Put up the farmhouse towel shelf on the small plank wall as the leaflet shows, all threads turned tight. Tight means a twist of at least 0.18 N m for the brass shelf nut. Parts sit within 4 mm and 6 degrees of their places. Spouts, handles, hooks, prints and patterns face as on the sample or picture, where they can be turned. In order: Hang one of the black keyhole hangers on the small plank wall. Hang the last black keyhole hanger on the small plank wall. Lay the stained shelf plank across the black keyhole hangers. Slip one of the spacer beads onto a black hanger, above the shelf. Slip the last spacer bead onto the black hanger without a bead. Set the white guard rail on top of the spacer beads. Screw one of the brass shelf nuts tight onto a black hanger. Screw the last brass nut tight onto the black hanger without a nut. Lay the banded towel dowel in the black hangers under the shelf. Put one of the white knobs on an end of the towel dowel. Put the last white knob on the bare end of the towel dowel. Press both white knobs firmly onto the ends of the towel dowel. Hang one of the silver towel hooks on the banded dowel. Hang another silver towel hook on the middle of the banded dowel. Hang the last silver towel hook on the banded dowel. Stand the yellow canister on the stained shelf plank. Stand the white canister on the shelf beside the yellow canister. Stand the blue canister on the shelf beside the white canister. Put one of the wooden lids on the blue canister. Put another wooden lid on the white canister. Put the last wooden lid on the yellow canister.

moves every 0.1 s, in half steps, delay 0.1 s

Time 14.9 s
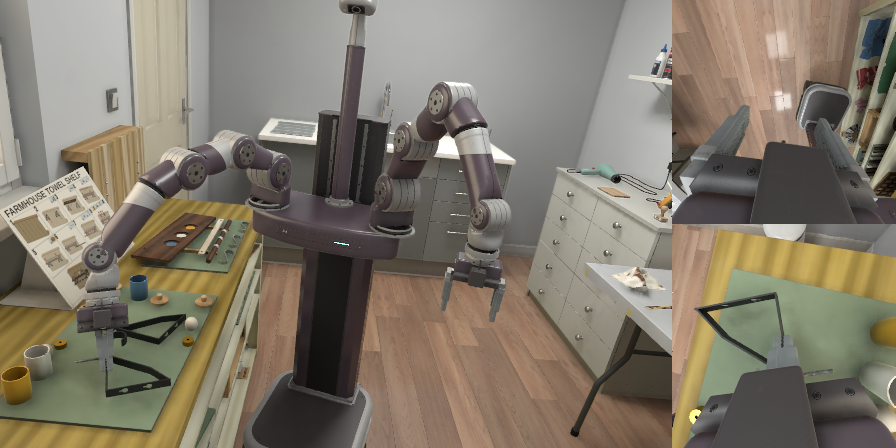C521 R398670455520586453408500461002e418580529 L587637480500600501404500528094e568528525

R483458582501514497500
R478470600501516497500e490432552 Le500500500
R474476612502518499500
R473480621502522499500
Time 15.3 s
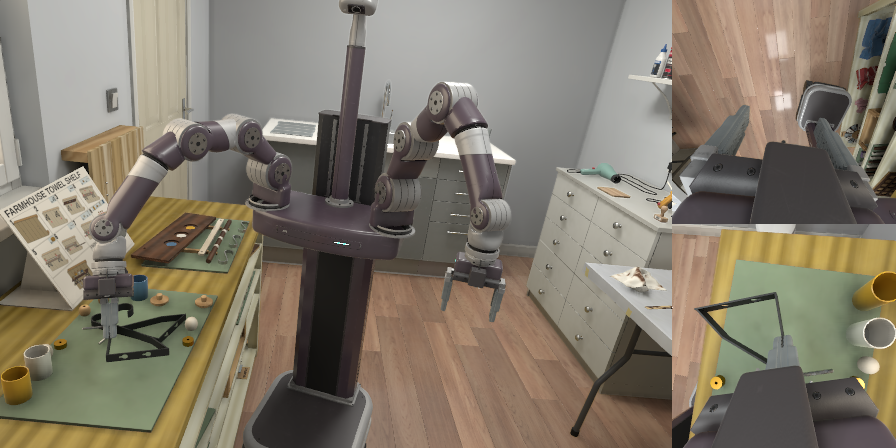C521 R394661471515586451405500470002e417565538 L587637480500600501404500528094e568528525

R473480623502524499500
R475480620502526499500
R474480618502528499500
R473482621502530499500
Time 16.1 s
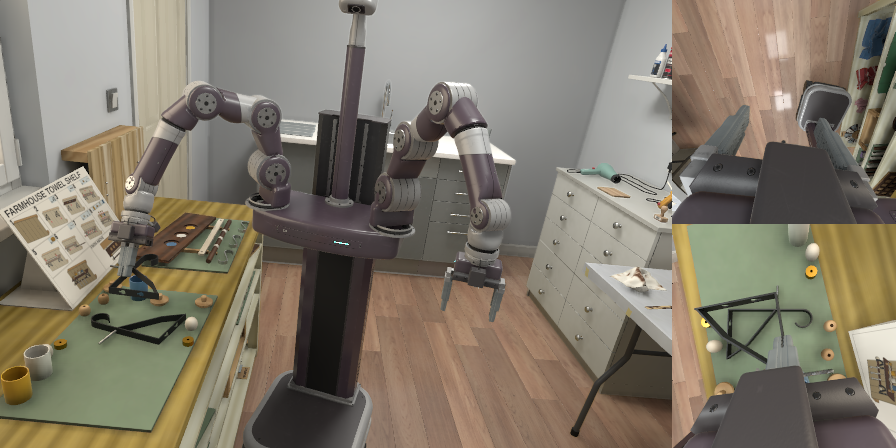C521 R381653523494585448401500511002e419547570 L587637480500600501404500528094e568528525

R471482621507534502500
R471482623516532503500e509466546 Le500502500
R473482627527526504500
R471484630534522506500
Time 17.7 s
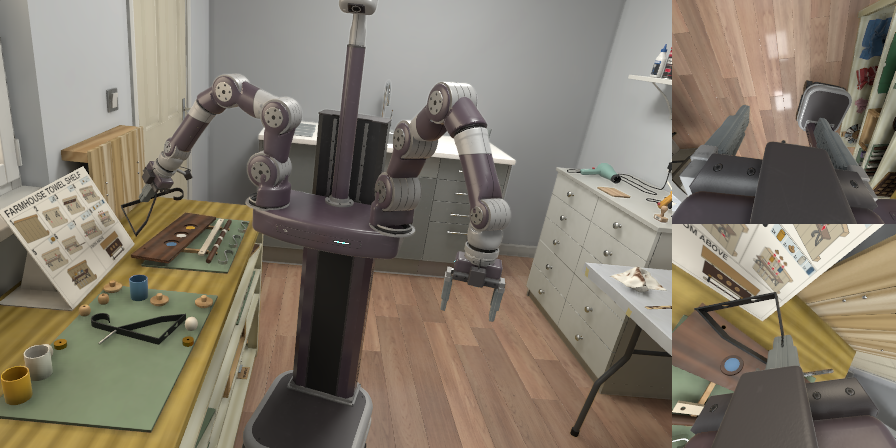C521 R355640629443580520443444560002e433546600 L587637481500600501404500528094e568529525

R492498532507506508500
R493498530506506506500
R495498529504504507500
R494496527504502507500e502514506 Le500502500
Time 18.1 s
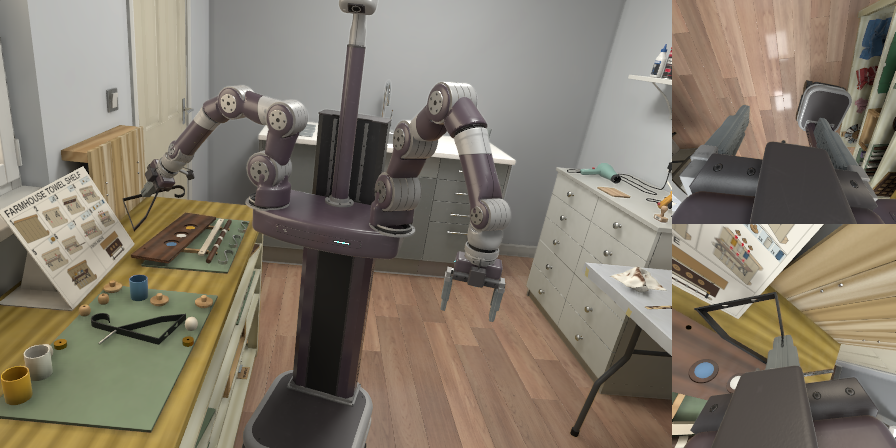C521 R353640638439574527450437560002e435551601 L587637481500600501404500528094e568529525

R494494527504502507500e494502508
R494496527504504507500e491502511
R492496539506504511500e490504514
R485492575515508518500e471502533 Le501500497
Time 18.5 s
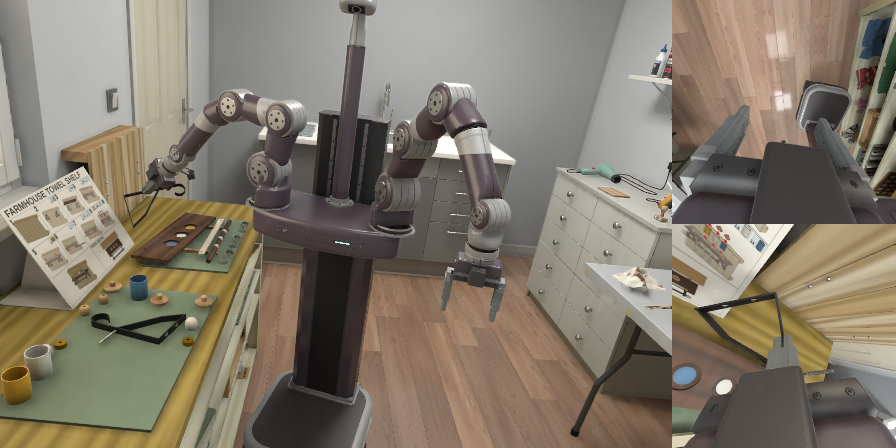C521 R351639644436570532455433559002e435554603 L587637481500600501404500528094e568529525

R477488609522514522500e458510550 Le500502500
R475488628528518522500e459528554
R476486630532520519500e465544547 Le502498499
R480484629535522516500
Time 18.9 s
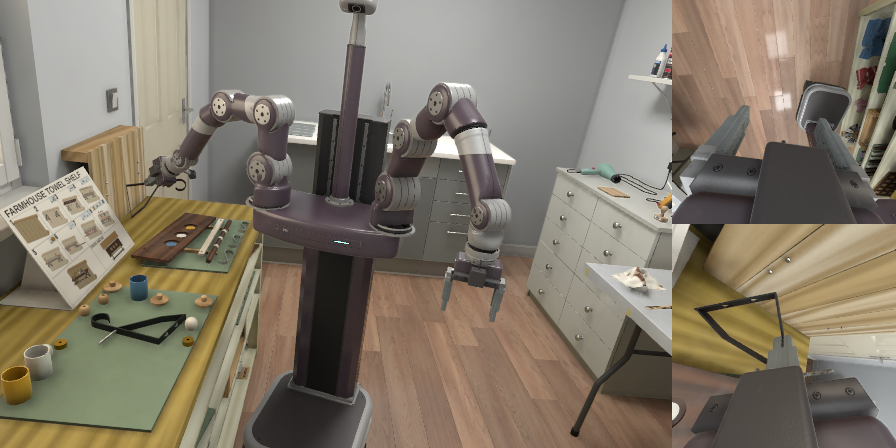C521 R346638665430555546471419551002e427557612 L587637481500600501404500528094e568529525

R481484628537522515500
R483486626536522513500
R480486625535522511500
R482486624535524511500
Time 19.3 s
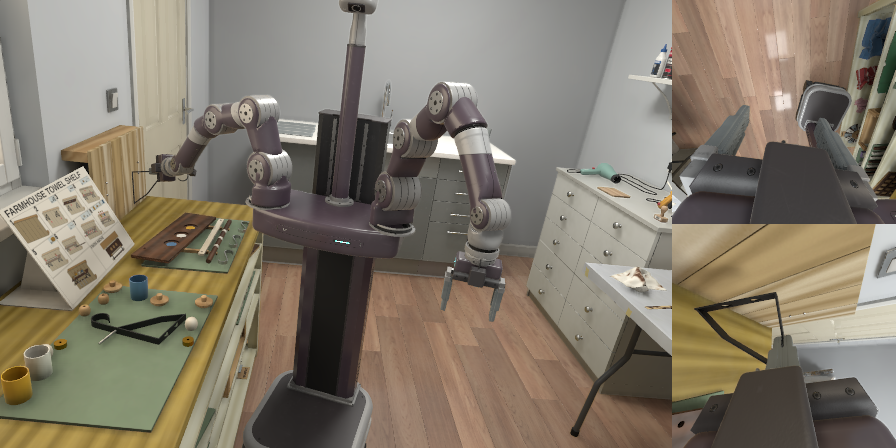C521 R341635693434532568487406532002e419570623 L587637481500600501404500528094e568529525

R483484621535522510500
R487486606530520509500
R489488588525518506500
R495490561518512504500
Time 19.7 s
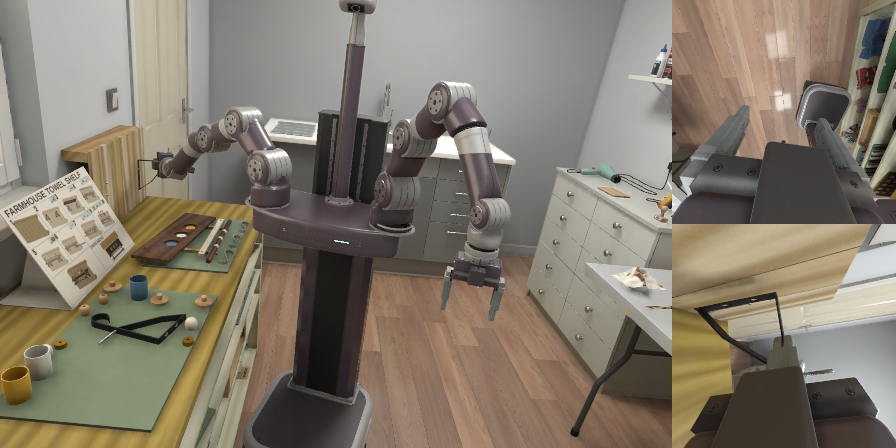C521 R336632719444509582498400509002e411588634 L587636481500600501404500528094e568529525

R499492534511506503500
R502494512
R503496501503502501500
hold
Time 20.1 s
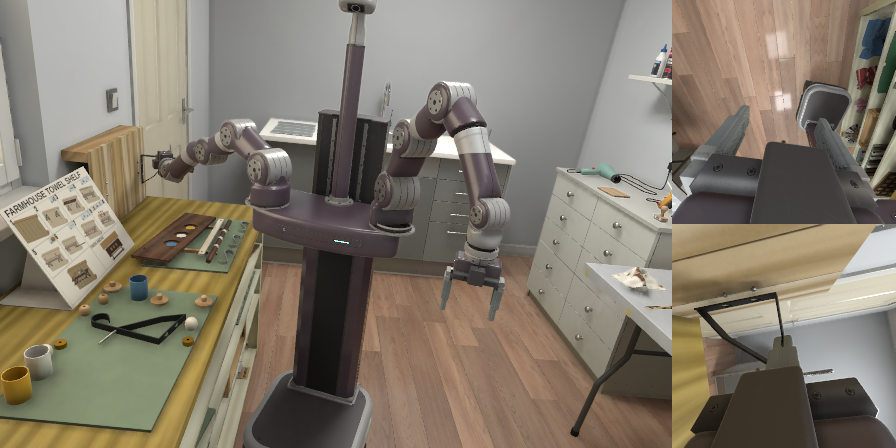C521 R335631728449500586501400500002e409598638 L587636481500600501404500528094e568529525

hold
hold
hold
R501496496
hold
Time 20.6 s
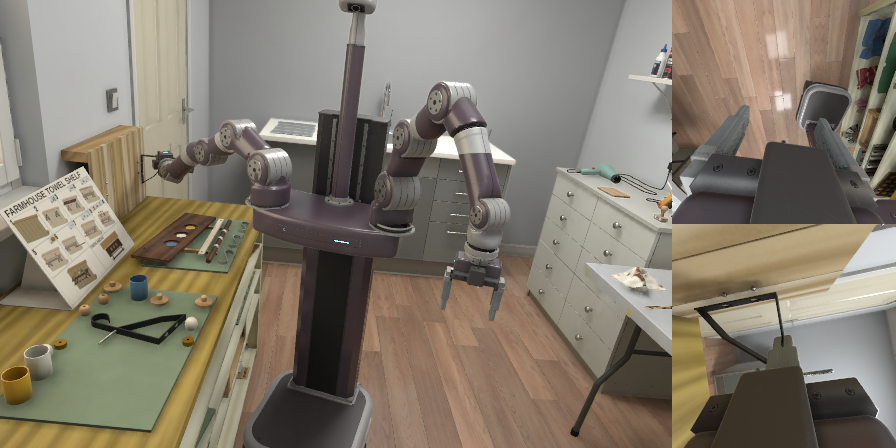C521 R335631728449499586501400500002e409598638 L587636481500600501404500528094e568529525

R501496496
R501496497
hold
hold
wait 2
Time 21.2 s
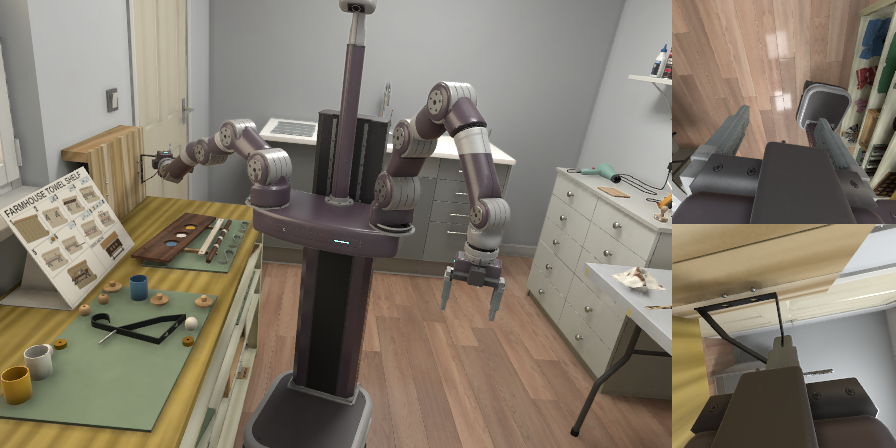C521 R334631728449499586501400500002e409598637 L587636481500600501404500528094e568529525

R497496499
R495496497
R492494496
R492494496500502500500
R491496499
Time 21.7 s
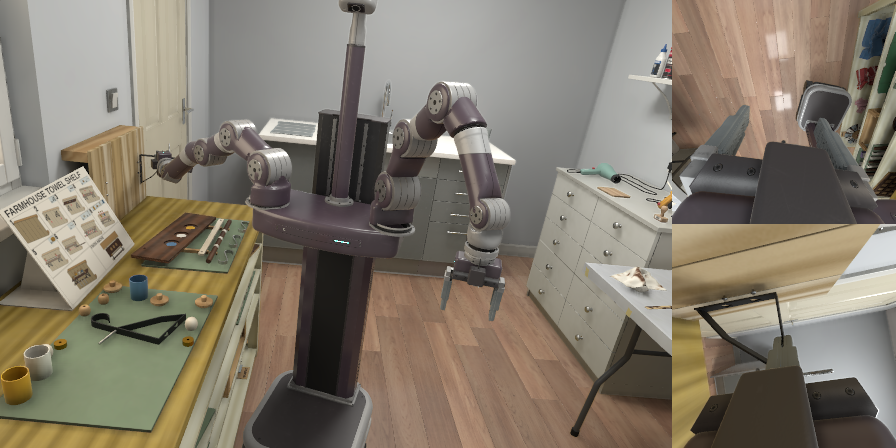C521 R333631728449499586501400500002e408598637 L587636481500600501404500528094e568529525

R491496499
R491496499
R493498498
R495500497
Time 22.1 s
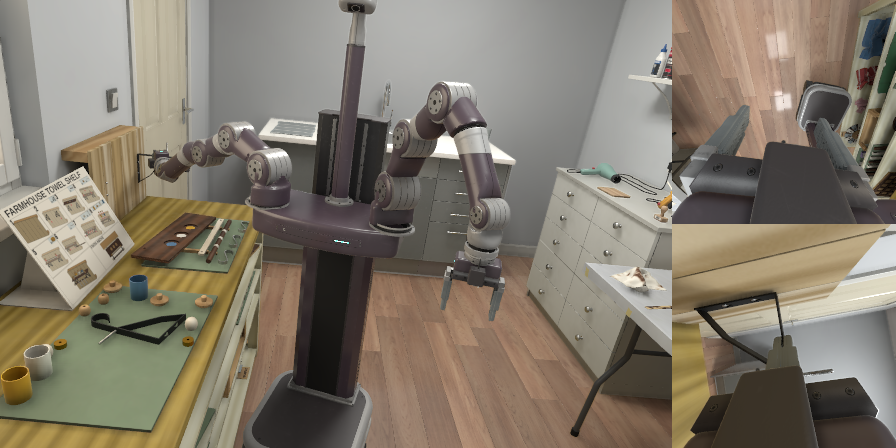C521 R331630728450500587501400500002e407599637 L587636481500600501404500528094e568529525

R497502499
R501506497
R501508497
R500506500
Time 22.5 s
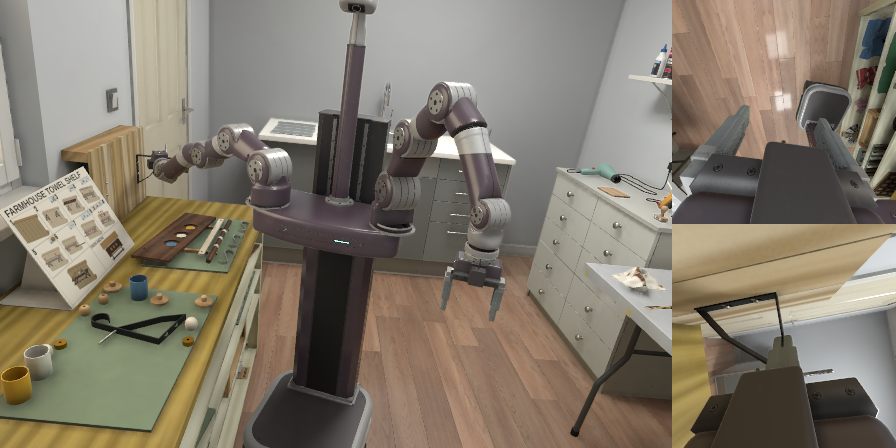C521 R330632727450500587501400500002e406601637 L587637481500600501404500528094e568529525

R502504499
R501504497
hold
R500502500
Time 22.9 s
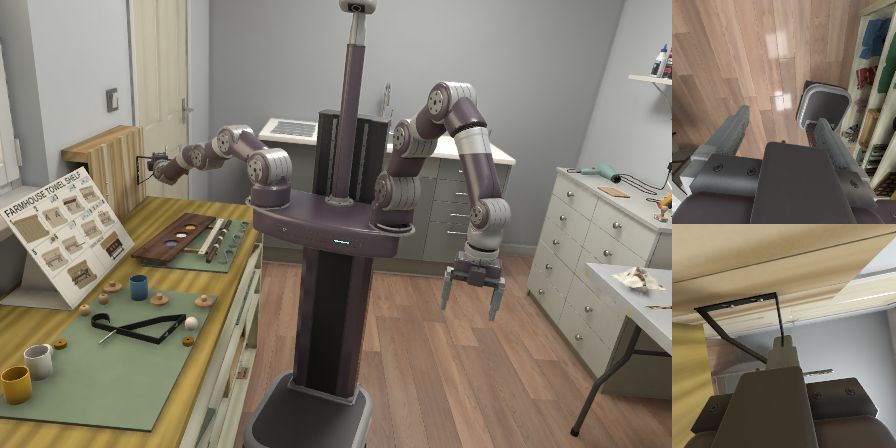C521 R330633728450499587501400500002e406602637 L587636481500600501404500528094e568529525

hold
hold
R500500500500500500500
hold
hold
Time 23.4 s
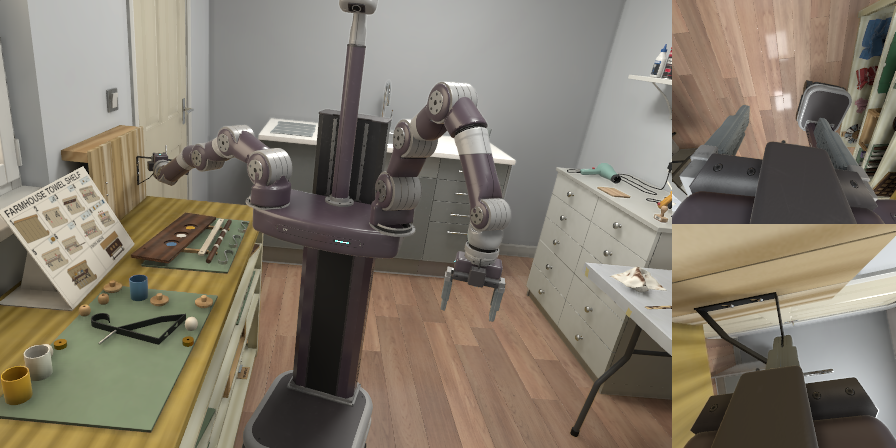C521 R330633728450499586501400500002e406603637 L587637481500600501404500528094e568529525

hold
R500500500500500500518
hold
hold
hold
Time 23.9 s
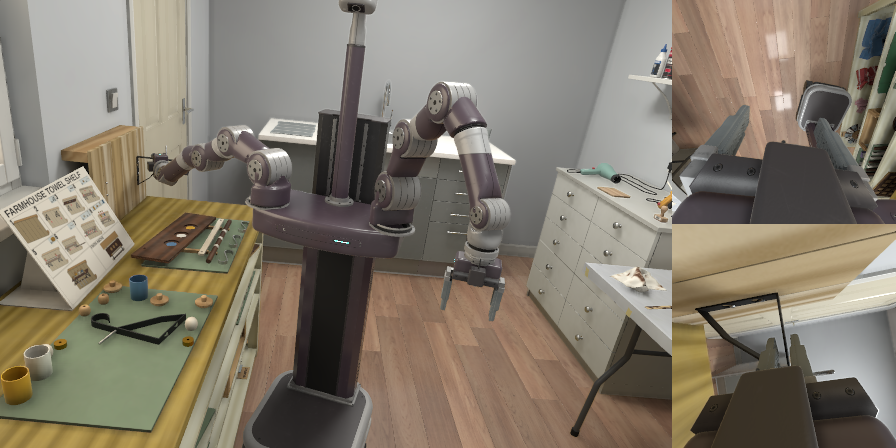C521 R330633728450499586501400500020e406603637 L587636481500600501404500528094e568529525

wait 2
R501496497
R506496492
R511496482
R520498464499500498500
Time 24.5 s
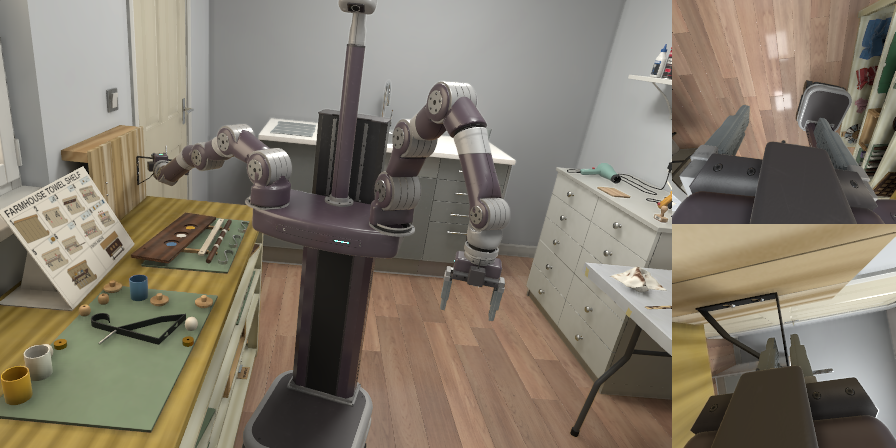C521 R331633727450499586501400500020e406602637 L587636481500600501404500528094e568529525

R528500444497498497500
R529502421492492494500
R527504405487486487500
R525508391484482482500
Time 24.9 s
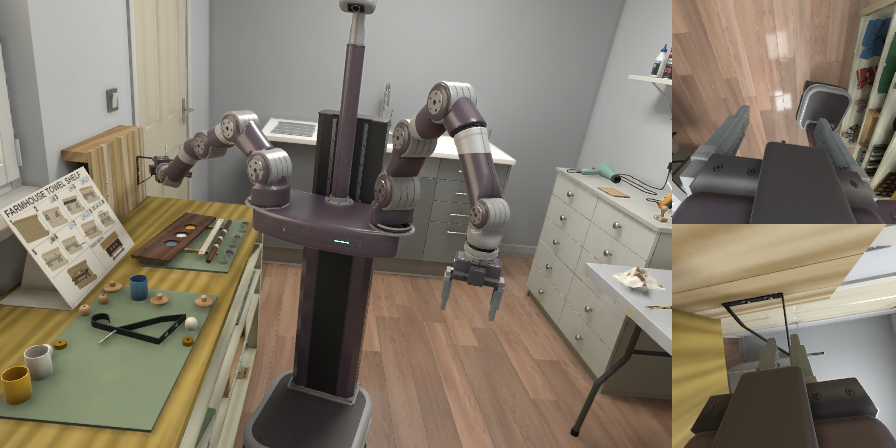C521 R336634713446505584497400504020e409591632 L587636481500600501404500528094e568528525

R524512382479478480500
R523512379478476478500
R524512376480474477500
R524514376480472477500
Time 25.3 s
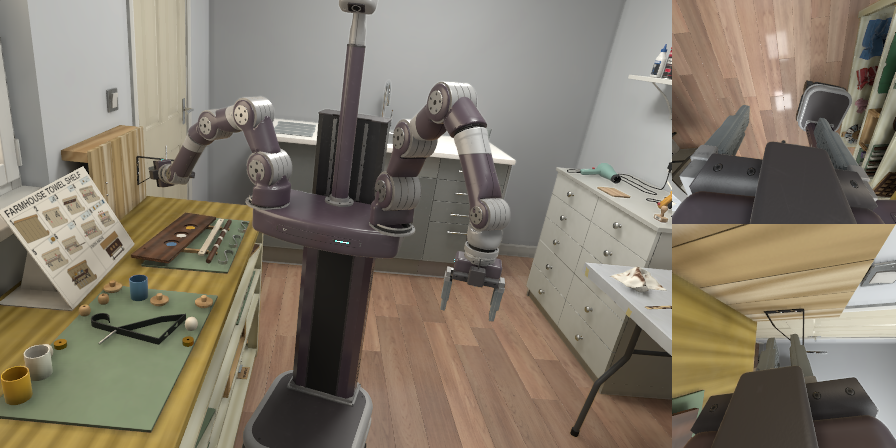C521 R342637687435526572480403516020e416572621 L587637481500600501404500528094e568528525

R524514376480472477500
R524514374479470475500e541450453
R524514374479468475500e541454457 Le500502500
R524512376480468477500e529450465 Le500504500
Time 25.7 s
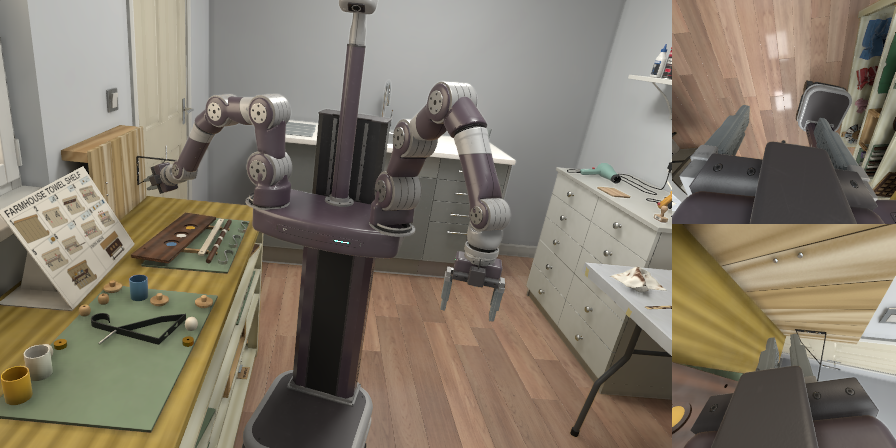C521 R347640660428547552459412523020e425559611 L587637481500600501404500528094e568528525

R526512375482468477500e512444473 Le500504500
R525514374483464474500
R525514374483462474500
R527514373483462474500
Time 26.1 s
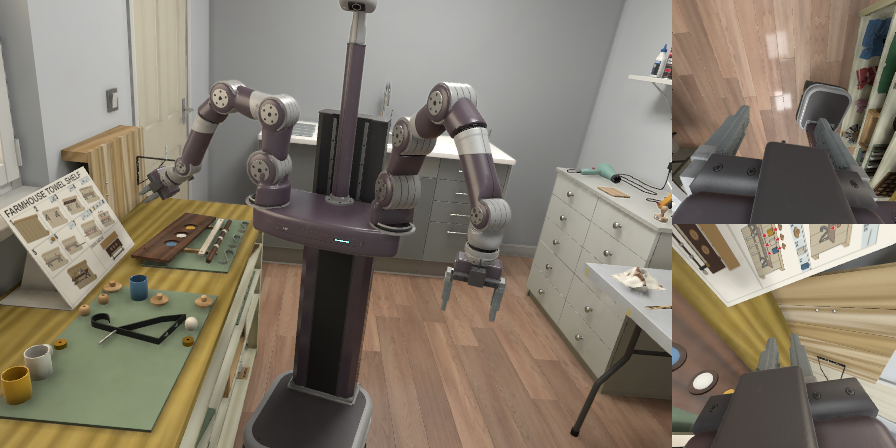C521 R353643632429565527438424520020e429548604 L587637481500600501404500528094e568529525

R529514372483460474500
R533518371483458474500
R532520374485458473500
R531522372485456473500
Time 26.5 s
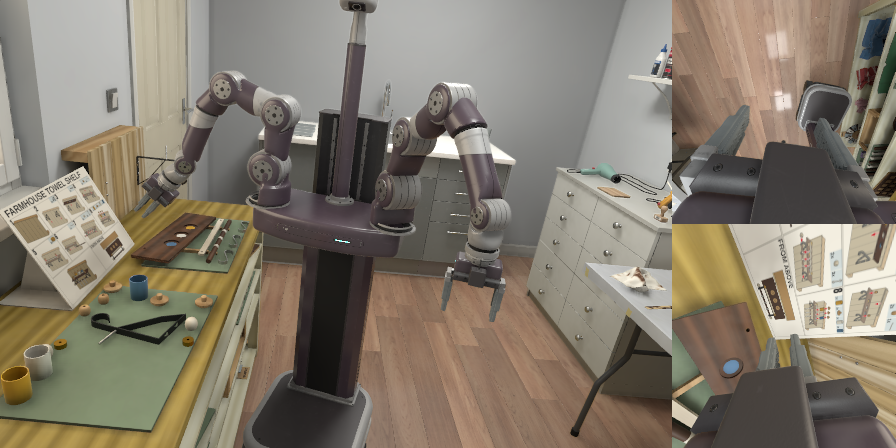C521 R360646605439579500421439507020e430542598 L587637481500600501404500528094e568529525

R534524373485454473500
R536524374487452473500
R537526376487452475500
R537526378487450475500
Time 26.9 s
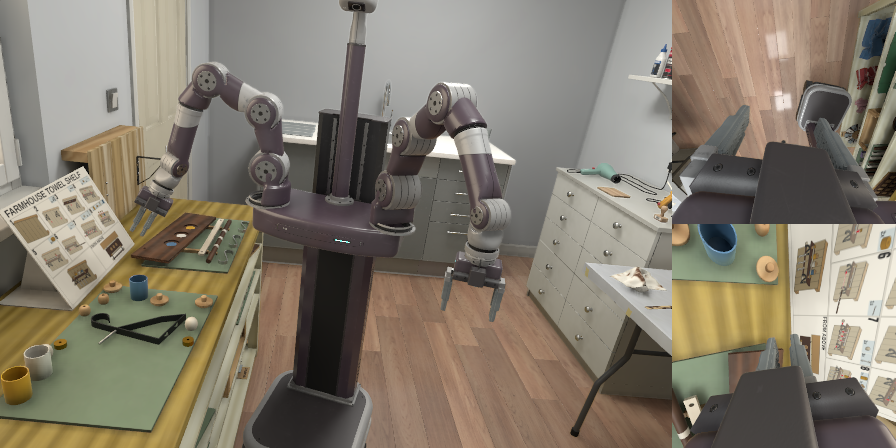C521 R367651578460588476412455483020e419537592 L587637481500600501404500528094e568529525

R537526378489448472500
R539526377491448472500
R538524380493448473500
R539522382493448473500
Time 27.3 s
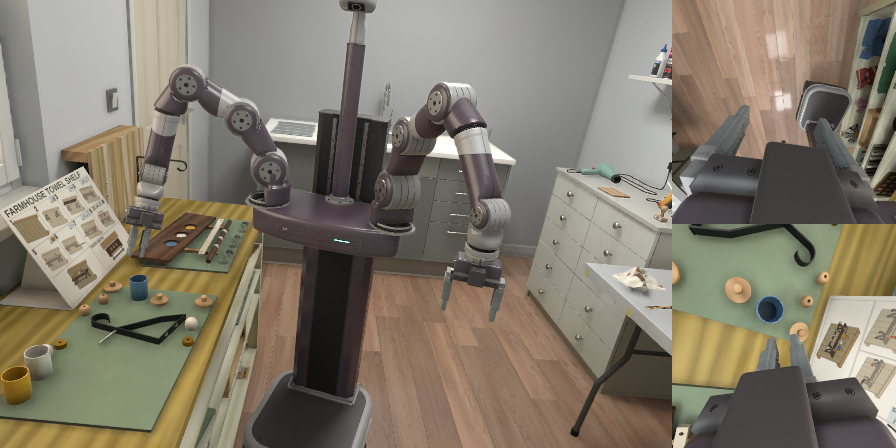C521 R376657551491591460417471453020e407539581 L587637481500600501404500528094e568529525

R540522386494448470500
R541522387495450472500
R539522390497450472500
R539520388497450472500
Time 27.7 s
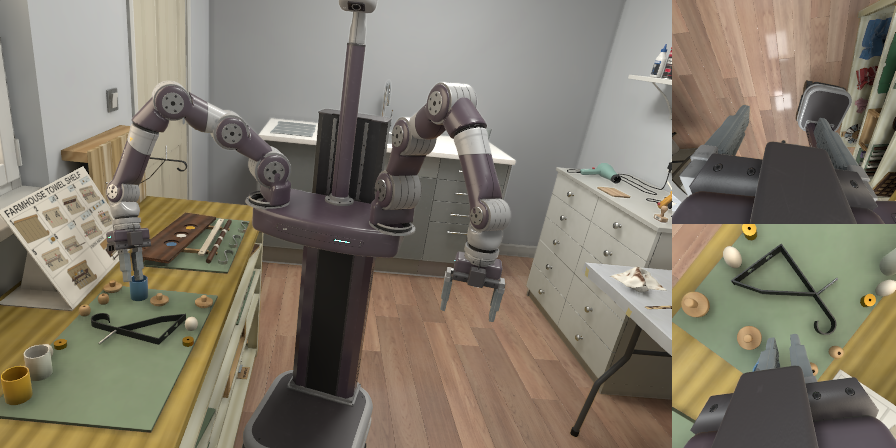C521 R384662526525589461436485425020e400549565 L587637480500600501404500528094e568529525

R537520391499452473500
R533518403500458475500
R529514417499464479500
R522510440499474484500
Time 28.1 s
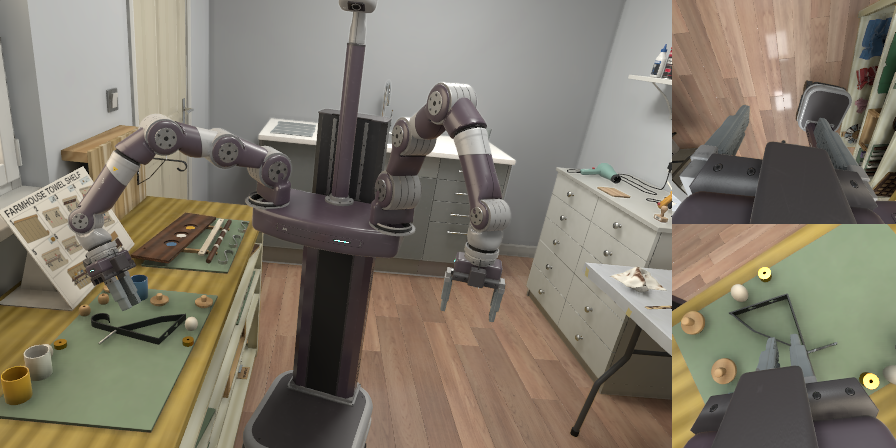C521 R392666503553581476463497407020e399567547 L587637480500600501404500529094e568529525

R515506463499484490500
R509502482498492494500
hold
hold
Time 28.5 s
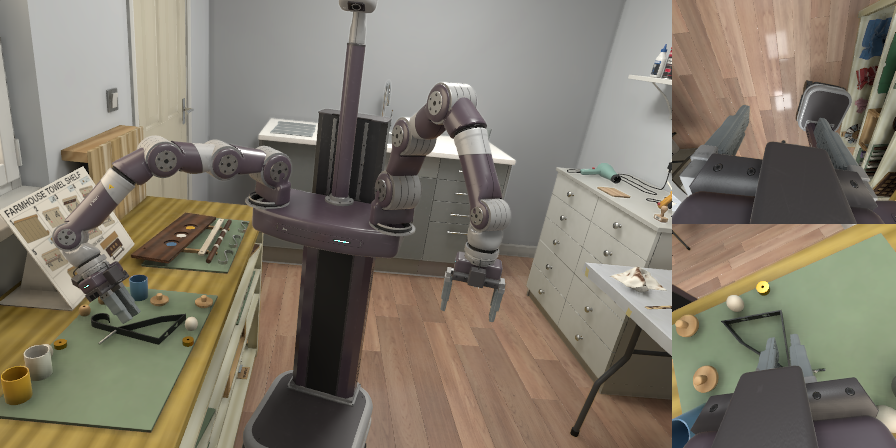C521 R395668496561577483474499403020e400579540 L587637480500600501404500528094e568529526

hold
hold
R501500502
hold
R499500503
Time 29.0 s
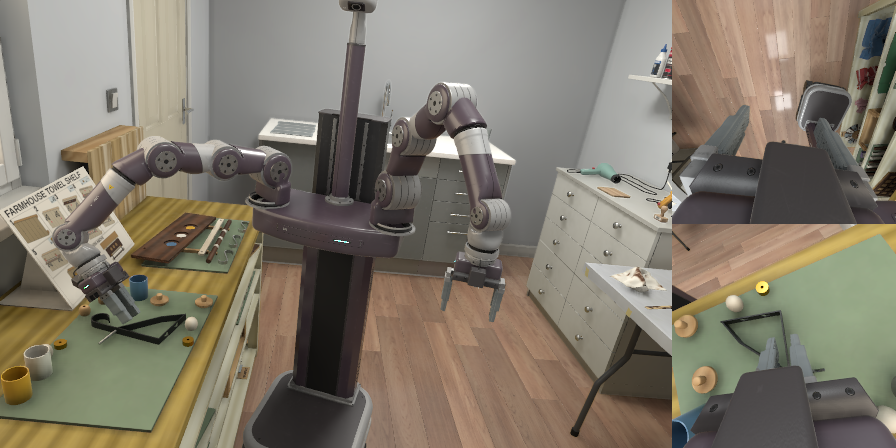C521 R395668496561577482474499404020e400580540 L587637480500600501404500528094e568529525

hold
R501498502
hold
R503502501
R503512501
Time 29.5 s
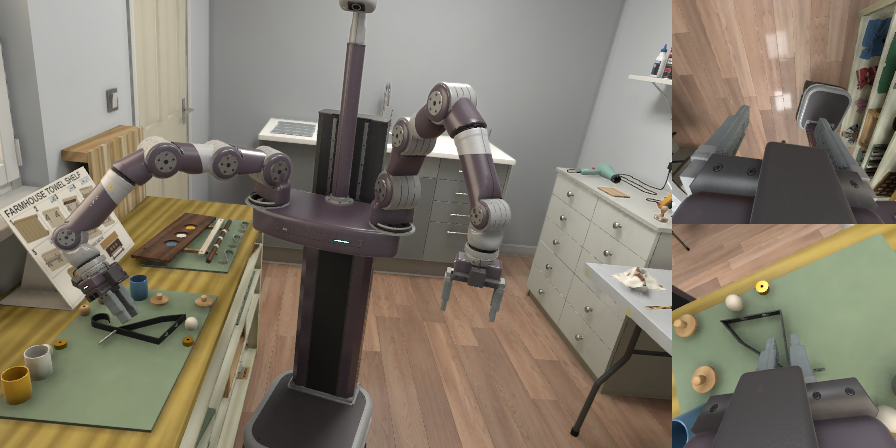C521 R394668496561577482474499404020e400580540 L587637480500600501404500528094e568529525

R501526504
R501538504
R501540504502500499500
R501530502
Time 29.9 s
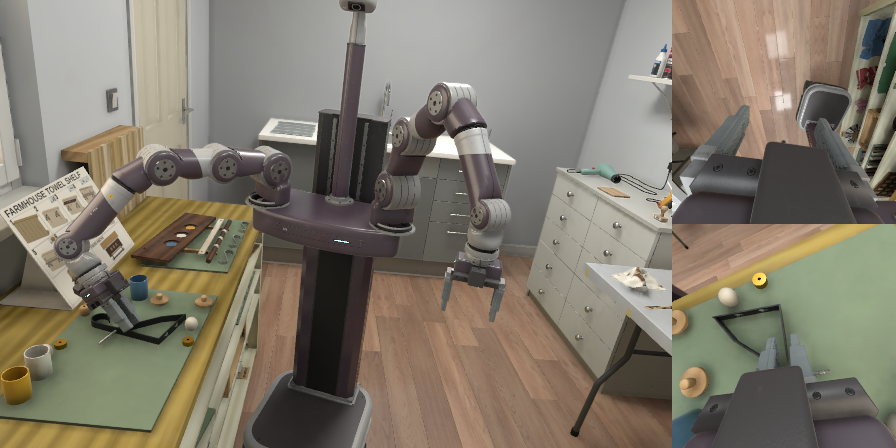C521 R395675497561577482474499404020e399585540 L587637480500600501404500528094e568529525

R501518502
R501510502
R500504500
hold
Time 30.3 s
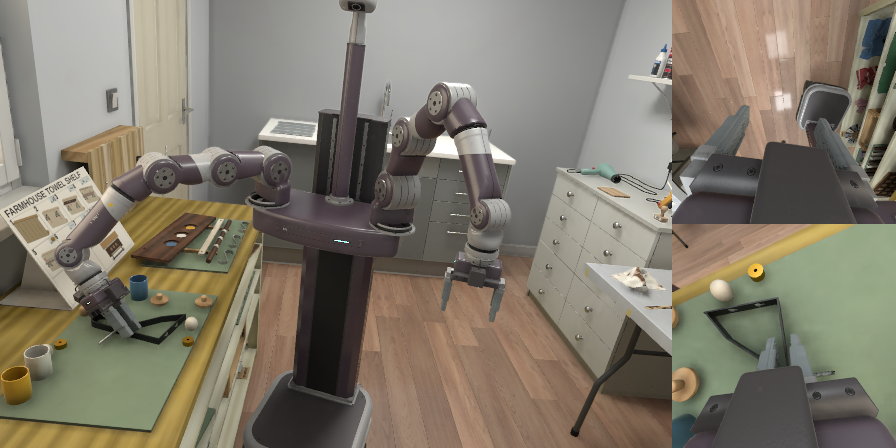C521 R394679497562577483474500404020e399590540 L587637480500600501404500528094e568529525

hold
R501498502500500500480
hold
hold
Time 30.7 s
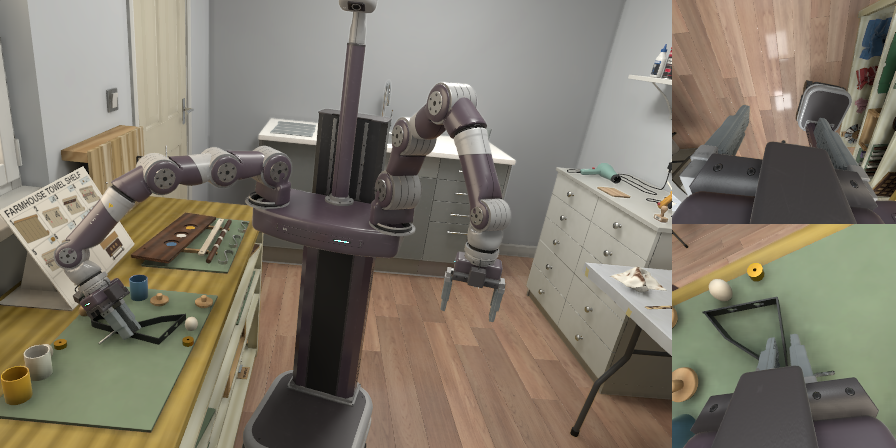C521 R394679497562577483474500403005e399590540 L587637480500600501404500528094e568529525

hold
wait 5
R503490501
R503482501
R501464504
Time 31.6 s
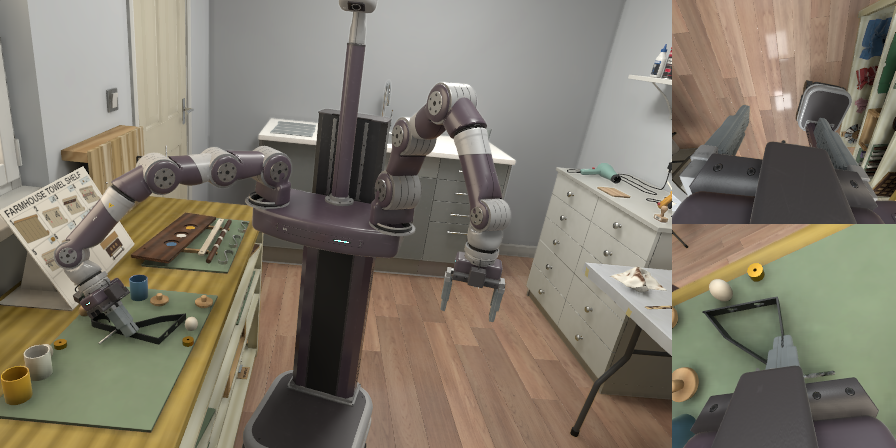C521 R394679496562577483474500404002e399589540 L587637480500600501404500528094e568529525

R500448506499502503500
R501442521498508507500
R500444538497516511500
R499452561496528520500
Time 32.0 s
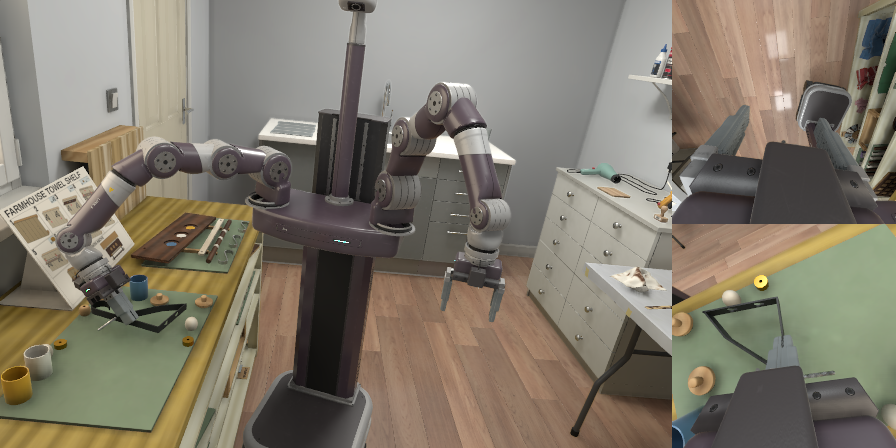C521 R394669498559578480471498404002e400577541 L587637480500600501404500528094e568529525

R498464583494538527500
R494472597494544532500
R488476605494548534500
R483476607497552535500
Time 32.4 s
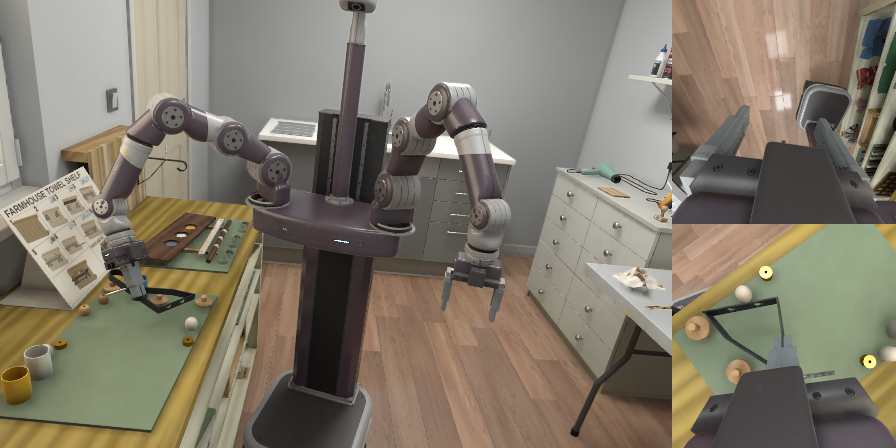C521 R393661515535586462447485416002e403552555 L587637481500600501404500528094e568529525

R478474606499552534500
R477474609501552534500
R473472610501554534500
R471472611501554535500e554476562
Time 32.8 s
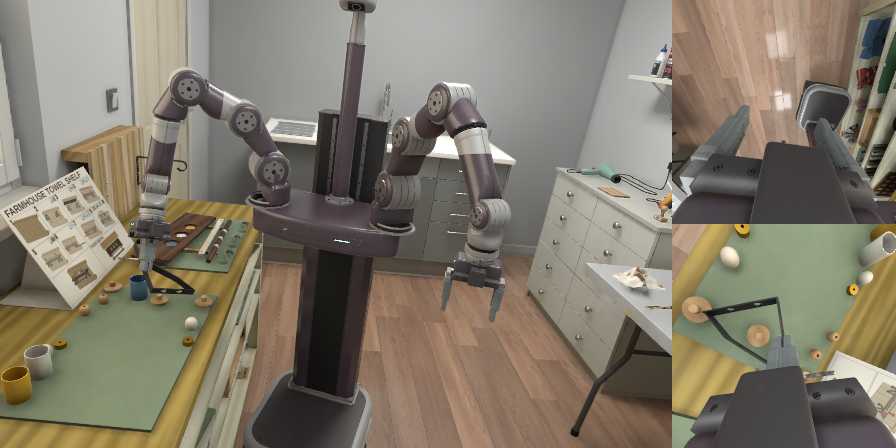C521 R388656538495588454425466443002e410539572 L587637480500600501404500528094e568529525

R471472611503554535500e558484554 Le501498497
R469470611503554535500
R468466614506554536500
R469466618508554537500
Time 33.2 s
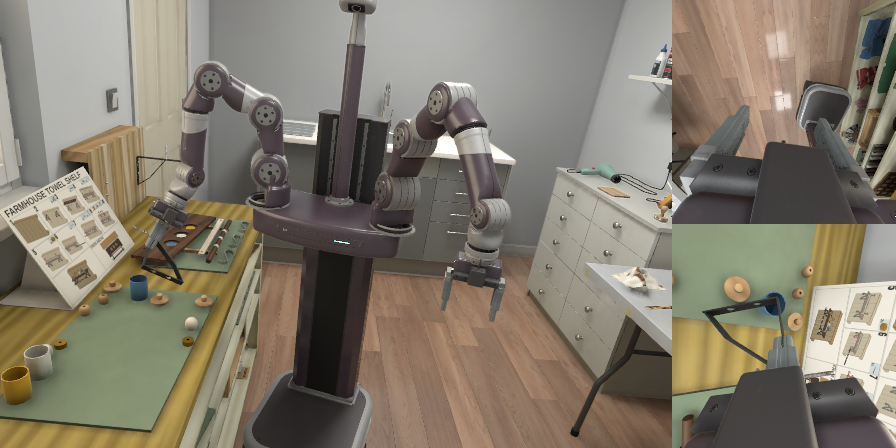C521 R383650562456582464420445475002e423535585 L587637481500600501404500528094e568529525

R471466621508554537500e516506528
R469464622508552537500e499512528
R463464624511552539500e490518527
R459466623513550538500e487528523 Le499502503
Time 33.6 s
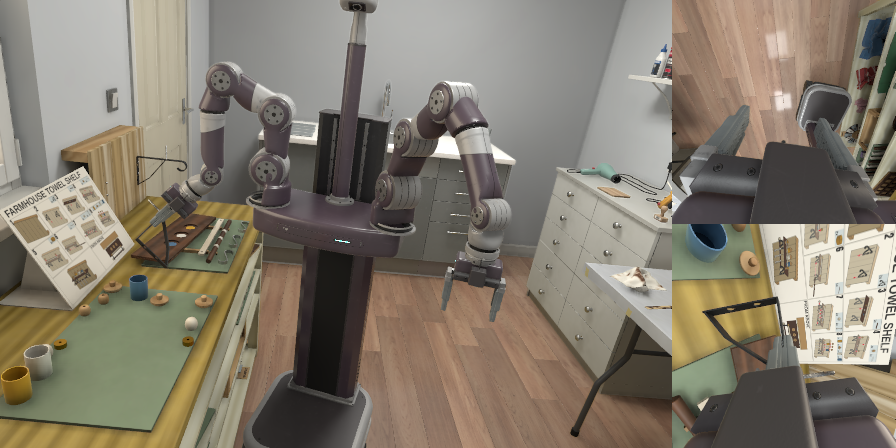C521 R377642588426567491433426501002e428536593 L587637481500600501404500528094e568528525

R454468623514548537500
R449472618517546532500
R444474616518546530500
R435476610518546530500
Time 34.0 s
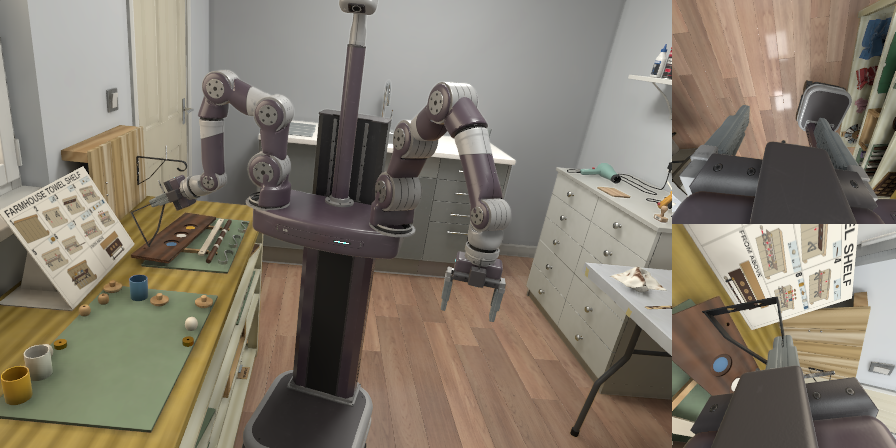C521 R367636614414545525457411513002e424542598 L587637481500600501404500528094e568529525

R430480606518544528500
R422484602520542527500
R418486595520540527500
R423490585518534528500
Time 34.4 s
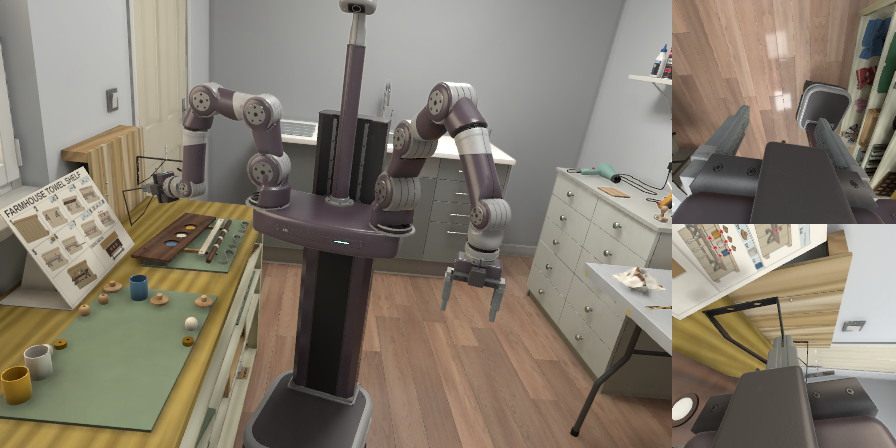C521 R352633637420522556480403511002e413553601 L587637481500600501404500528094e568529525

R431490571516530524500
R450492552512522517500
R468492532508514512500
R484492514
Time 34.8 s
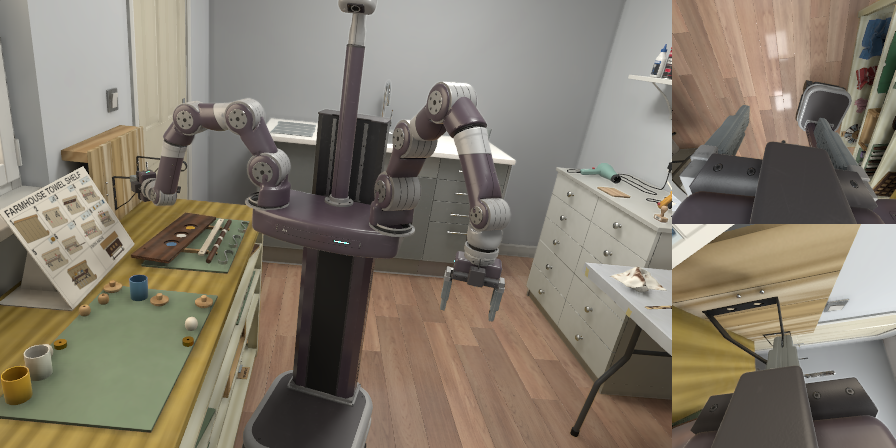C521 R337631653433503574498400502002e403567604 L587636481500600501404500528094e568529525

R494494502501502504500
R500496500
hold
hold
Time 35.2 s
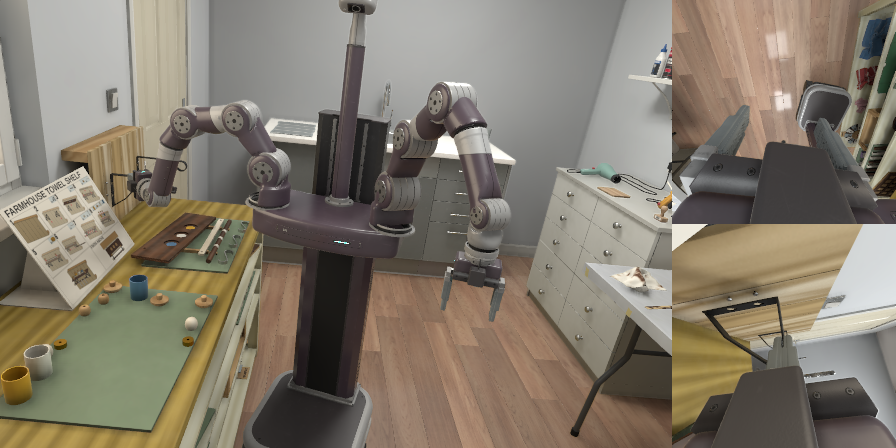C521 R335631655435500576501400500002e401569604 L587637481500600501404500528094e568529525

R500498500
L502500499
R497498499
R496498499
R494498500
R491498499
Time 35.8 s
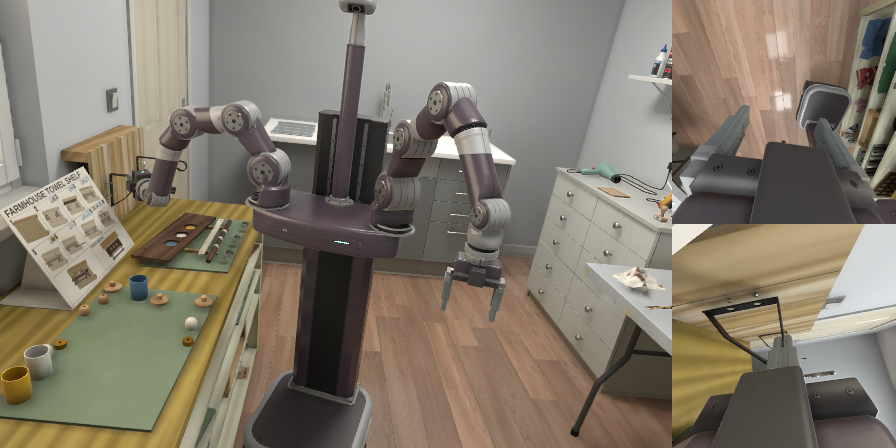C521 R334631655435500576501400500002e401569604 L587637481500600501404500528094e568529525

R489496499
R489496499502500499500
R491498499
R494500500
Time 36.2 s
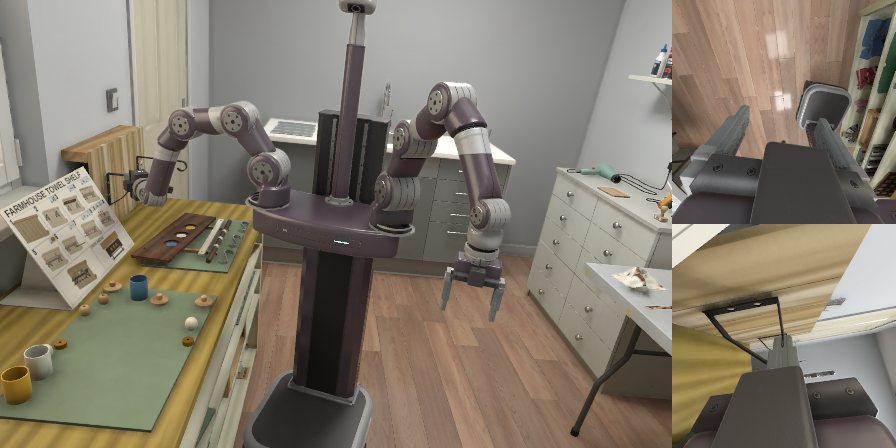C521 R332631655436499576501400500002e400570603 L587637481500600501404500528094e568529525

R494498500
R494498500
R496502501
R498504501
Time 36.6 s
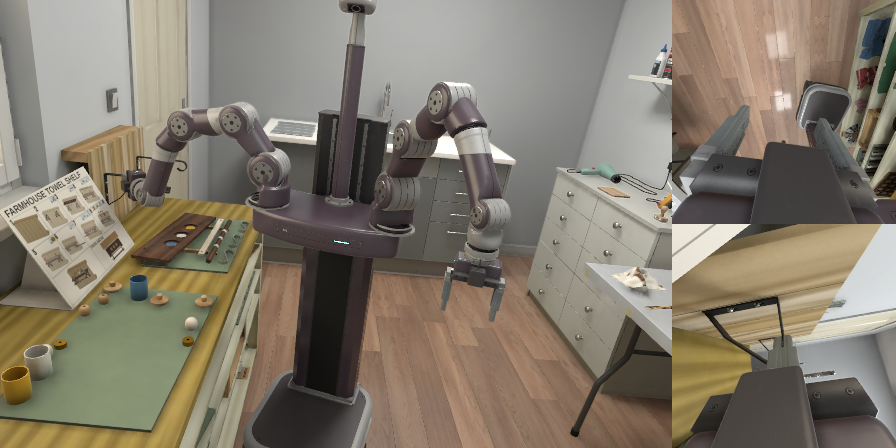C521 R330631654436499576500400499002e399571603 L587637481500600501404500528094e568529525

R498506501
R500508500
R498506501
R498504501
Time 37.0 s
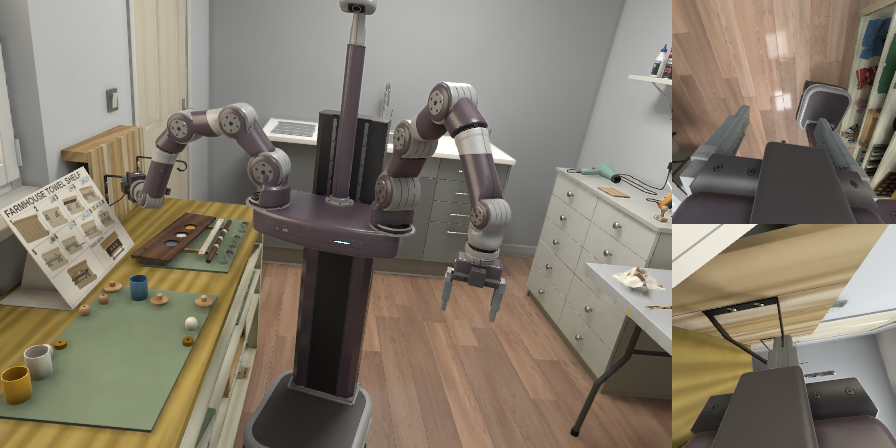C521 R330633654436499576501400499002e398573603 L587637481500600501404500528094e568529525

R498502501
R498502501
hold
hold
